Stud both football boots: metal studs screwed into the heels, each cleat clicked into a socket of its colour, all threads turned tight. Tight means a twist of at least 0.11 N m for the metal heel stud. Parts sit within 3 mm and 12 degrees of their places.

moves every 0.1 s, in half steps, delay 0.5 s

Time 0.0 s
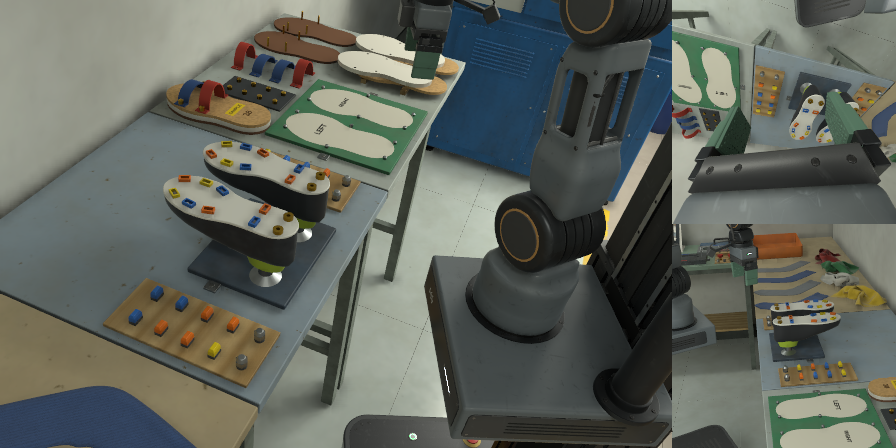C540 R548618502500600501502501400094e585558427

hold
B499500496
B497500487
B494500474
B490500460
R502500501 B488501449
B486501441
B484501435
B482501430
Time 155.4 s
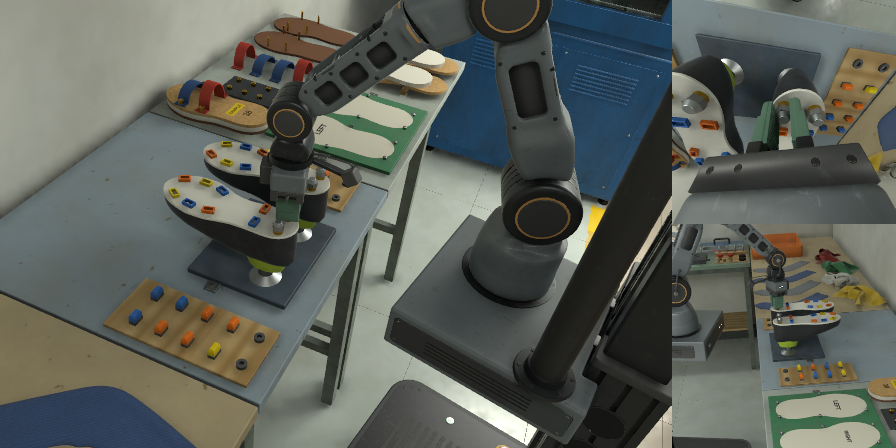C540 R496669455500600500482500402017e559565442

R500500500502610500500
R500500500502612500500
R500500500502612500500
R500500500502612500500
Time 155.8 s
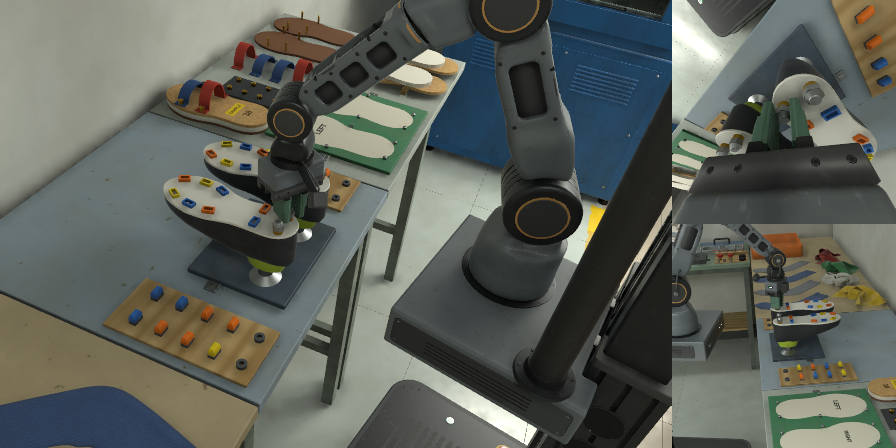C540 R496669455500600500414500449017e559565442

R500500500502612500500
R500500500502606500500
R500500500500596500500
R500500500500580500500
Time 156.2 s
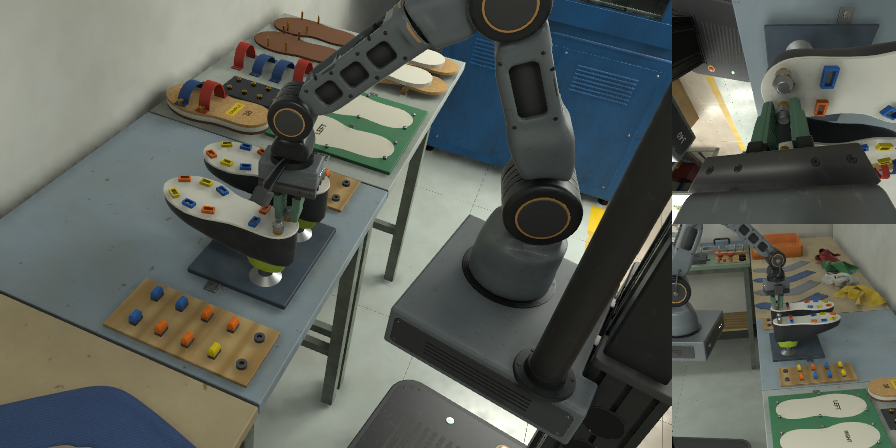C540 R496669455500600499405500532017e559565442

R500500500501560498500
R500500500500538498500
R500500500500518500500
hold
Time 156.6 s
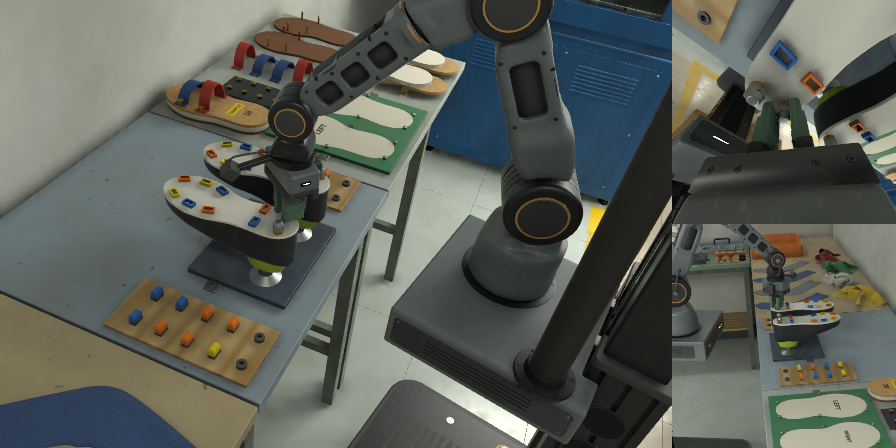C540 R496669455499600500459500591017e559564442

hold
R500500500500500500510
R500500500500500500507
hold
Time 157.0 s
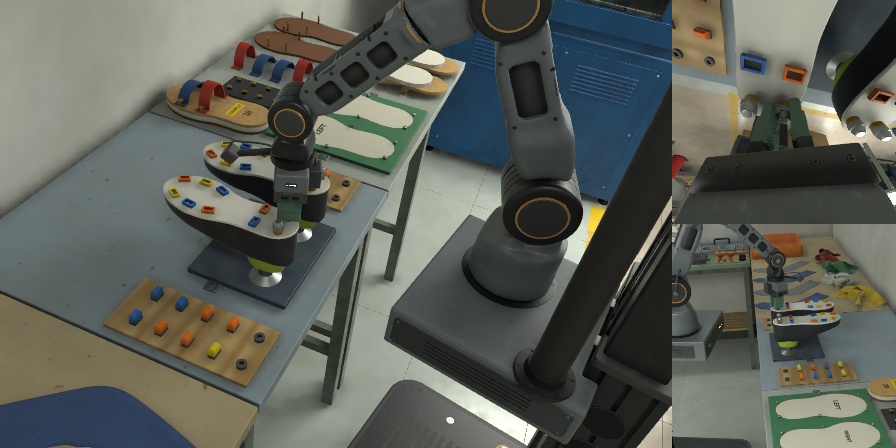C540 R496669455500600500498500600017e559564442

hold
R500500500500498500500
R500500500500478500500
R500500500500452500500
R500500500500424500500
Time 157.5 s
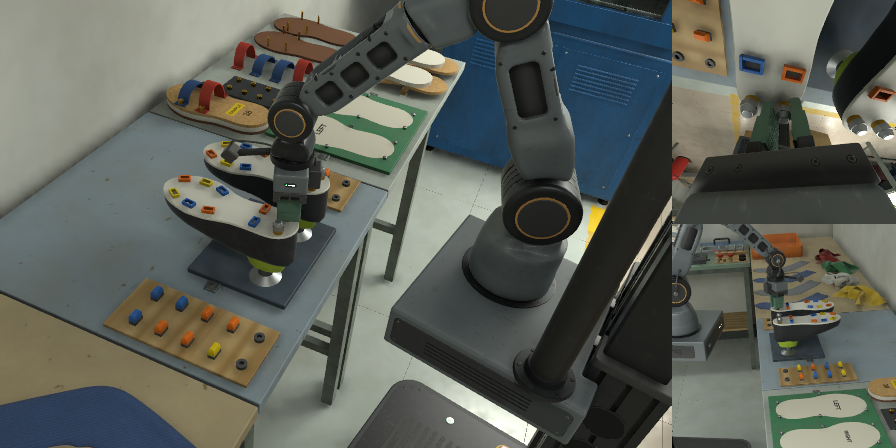C540 R496669455500600500499500600018e559564442

R500498500498402500500
R500498500498396500500
R500500500500392500500
R500500500500392500500
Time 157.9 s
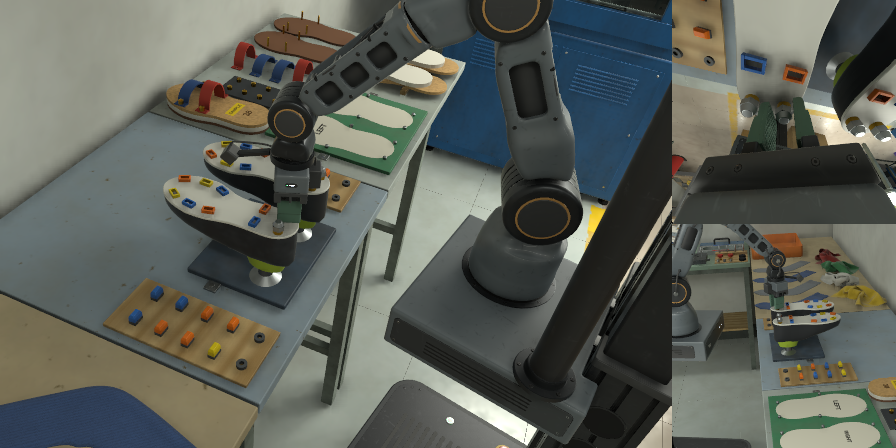C540 R496670455500600500491500600024e559564442

R500500500498392500500
R500500502498392500500
R500500502500392500500
R500500500500392500500
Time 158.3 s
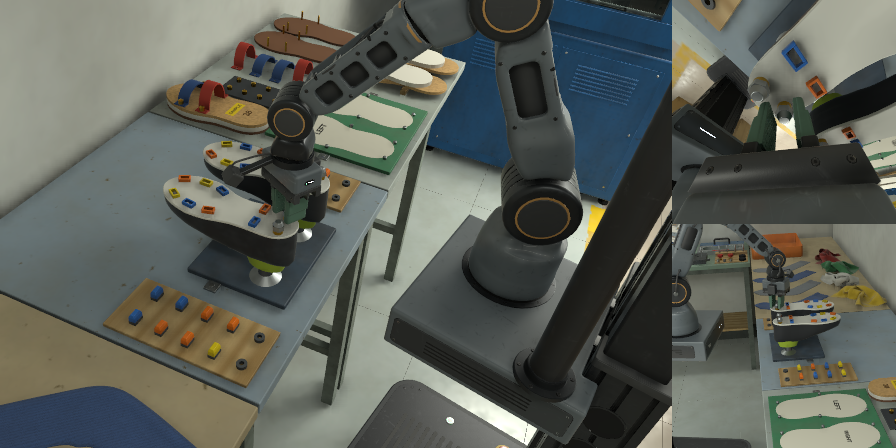C540 R496669455500600499430500572024e559564442

R500500500498392500500
R500500500498392500500
R500500500500392500500
R500500500500392500500
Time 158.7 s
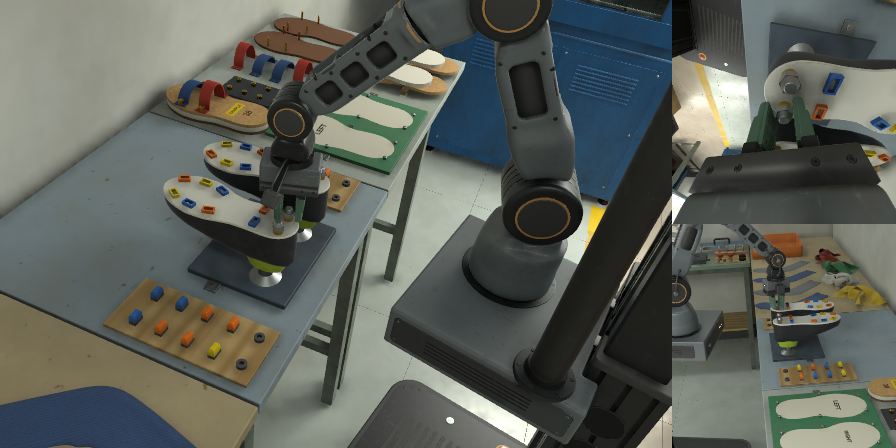C540 R496669455500600499400500497024e559565442

R500500500500392500500
R500500500500394500500
R500500500500392500500
R500500500498392500500
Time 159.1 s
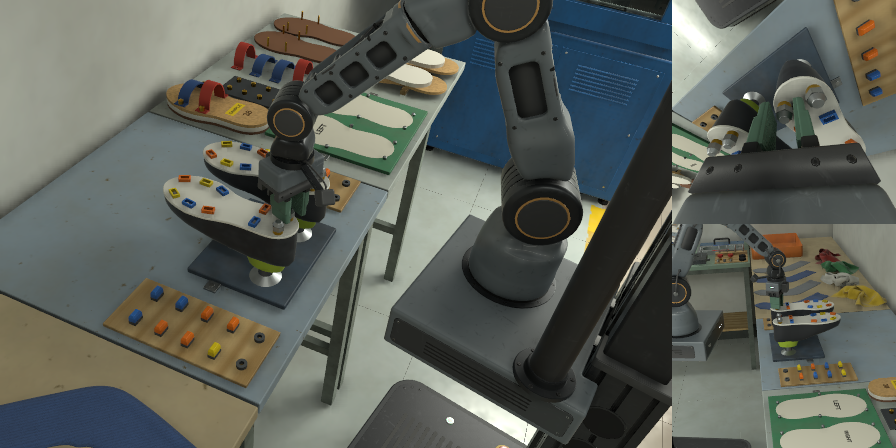C540 R496669455500600500435500424024e559565442

R500500500498392499500
R500500500500392500500
R500500500500392500500
R500498500500392500500
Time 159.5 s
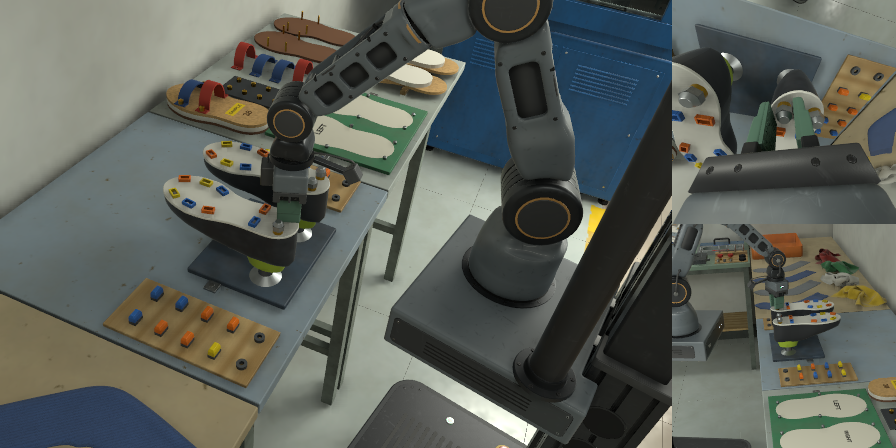C540 R496669455500600500512500401024e559565442

R500500500498392500500
R500500500498402500500
R500500502500418500500
R500500500500438500500
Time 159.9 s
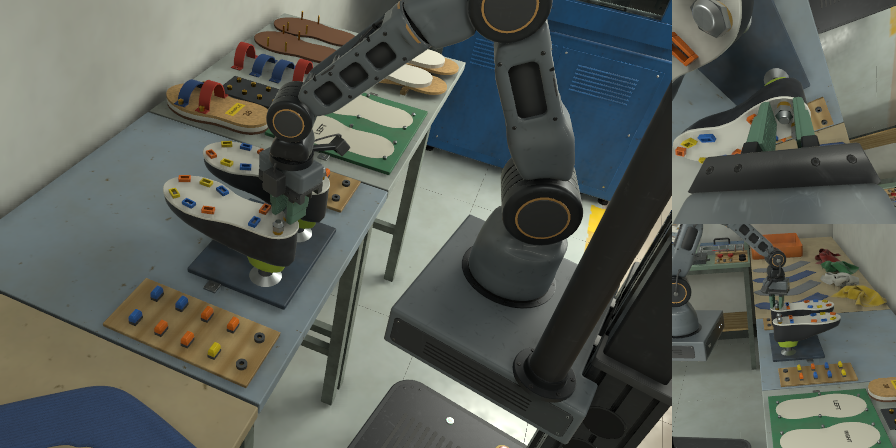C540 R496669455500600500575500434024e559565442

R500500500500458500476
R500500500500476500500
hold
hold
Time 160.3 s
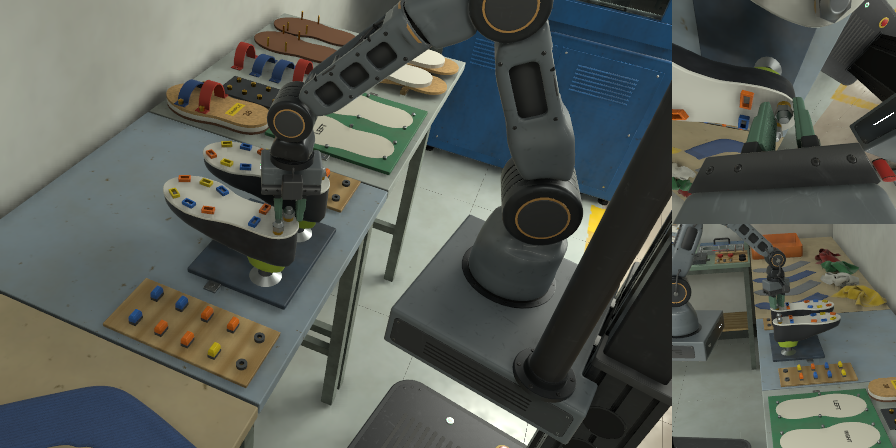C540 R496669454500600500599500510024e559565442

hold
hold
R500500500500502500500
R500500500500514500500
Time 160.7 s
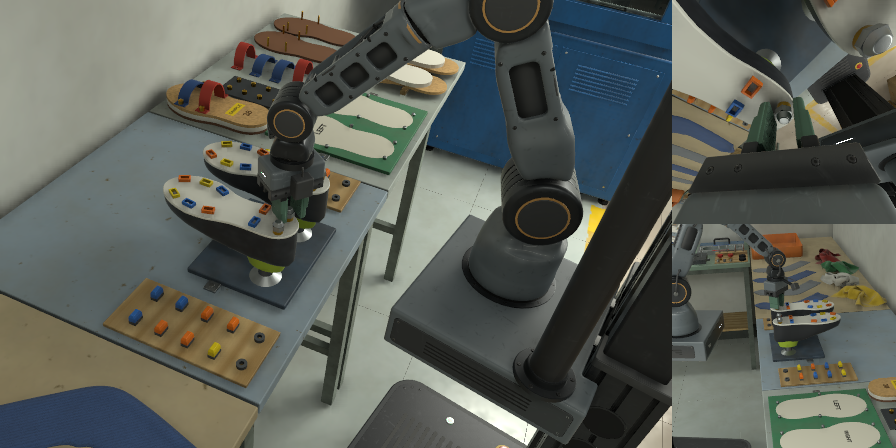C540 R496669455500600501586500551024e559564442

R500500500500532500500
R500500500500554500500
R500500500500572500500
R500500500500590500500
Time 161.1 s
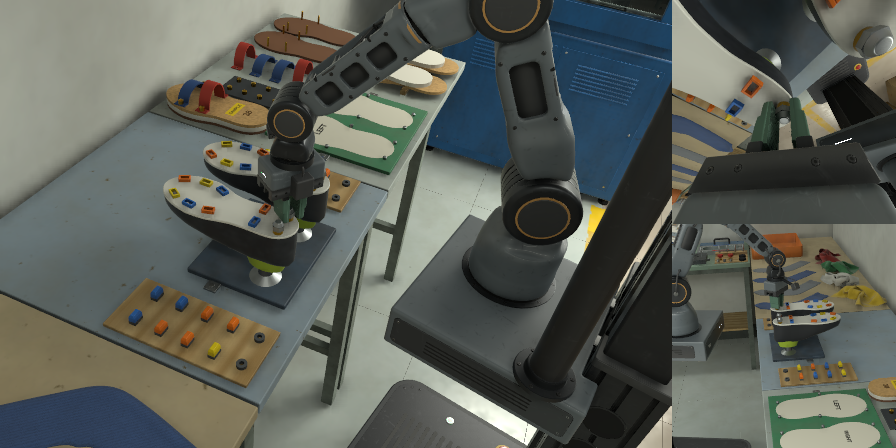C540 R496669455500600501586500551017e559564442

R500500500502604500500
R500500500502610500500
R500500500502612500500
R500500500502612500500
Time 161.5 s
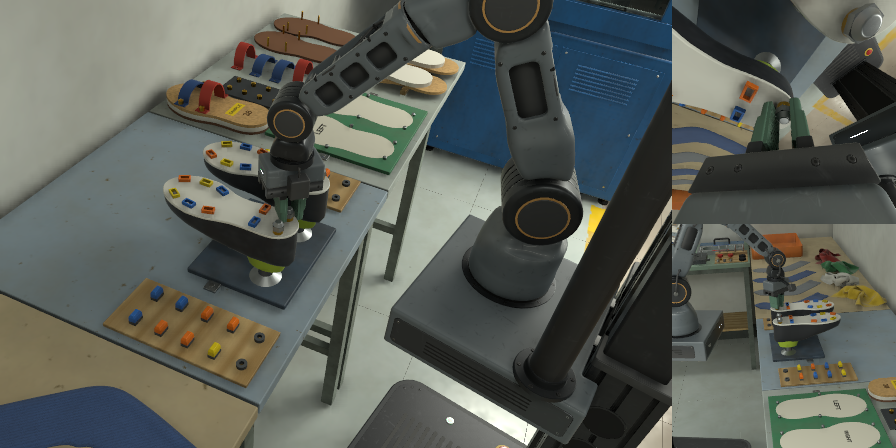C540 R496669455500600500593500536017e559565442

R500500500502612500500
R500500500502612500500
R500500500502612500500
R500500500502612500500
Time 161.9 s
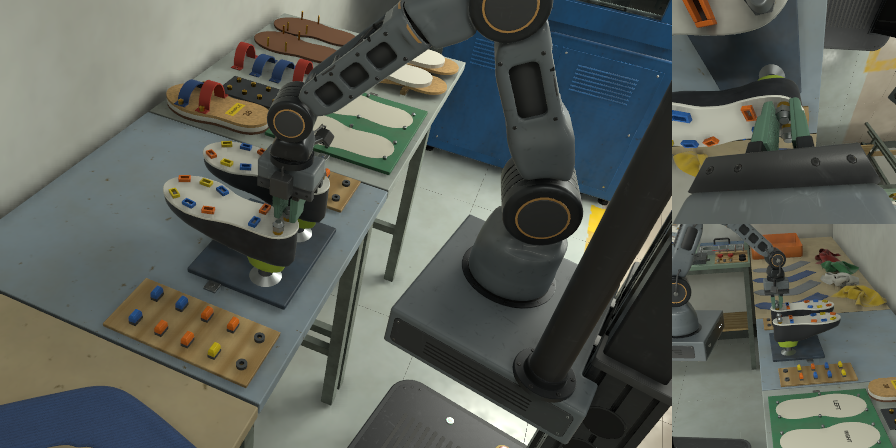C540 R496669455500600500589500455017e559565442

R500500500502612500500
R500500500502612500500
R500500500502612500500
R500500500502610500500
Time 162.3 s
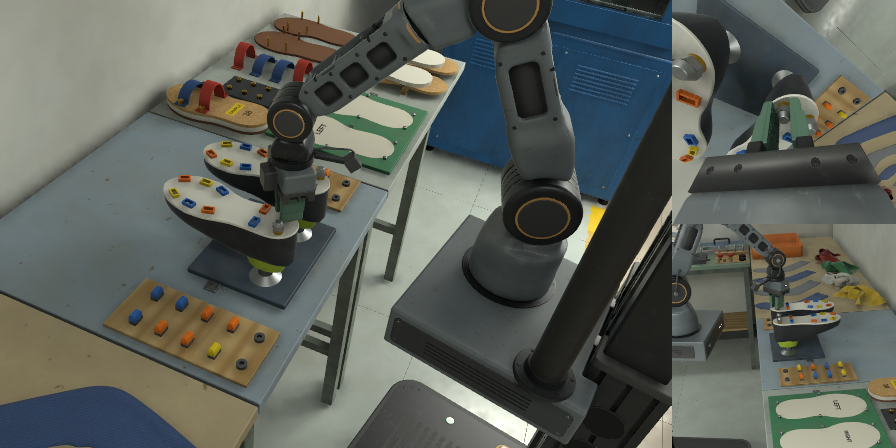C540 R496669455500600500535500406017e559565442

R500500500502612500500
R500500500502612500500
R500500500502610500500
R500500500502598500500
